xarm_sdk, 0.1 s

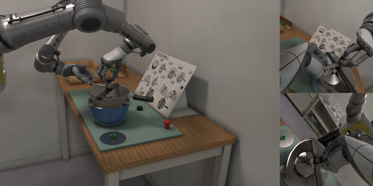R 563 -167 221, -6 29 -95, -99 -11 3, 25, tips 15 30 134, 26 71 135, 6 71 135, -11 46 60. L 498 -112 198, 55 -68 -50, -78 -63 0, 8, tips 16 -33 134, 17 -68 135, 7 -47 80, -11 -43 71. Base. Camera 220 -1248 560, 40 85 -34, 91 -41 4
right.set_servo_cartesian([563.3, -167.2, 220.7, 178.2, 17.2, -84.3])
right.set_gripper_position(201)
right.move_thumb(15.2, 30.2, 134.1)
right.move_index(26.1, 70.8, 135.4)
right.move_middle(6.2, 71.1, 134.9)
right.move_ring(-10.9, 46.5, 60.0)
left.set_servo_cartesian([498.0, -111.8, 197.7, -179.5, -60.3, -51.6])
left.set_gripper_position(69)
left.move_thumb(15.6, -33.0, 134.4)
left.move_index(16.5, -68.1, 135.4)
left.move_middle(6.9, -47.2, 80.3)
left.move_ring(-10.7, -43.4, 71.5)
base.move(0.0, 0.0, 0.0)

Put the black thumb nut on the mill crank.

right.set_servo_cartesian([562.4, -169.1, 219.9, 177.8, 17.8, -111.4])
right.set_gripper_position(80)
right.move_thumb(15.2, 47.9, 129.1)
right.move_index(25.0, 63.7, 133.9)
right.move_middle(6.5, 63.7, 132.7)
right.move_ring(-10.9, 45.9, 60.3)
left.set_servo_cartesian([498.1, -112.4, 197.9, -179.4, -60.1, -51.7])
left.set_gripper_position(59)
left.move_thumb(15.7, -33.5, 134.3)
left.move_index(16.5, -67.6, 135.3)
left.move_middle(6.8, -47.1, 80.3)
left.move_ring(-10.7, -43.4, 71.6)
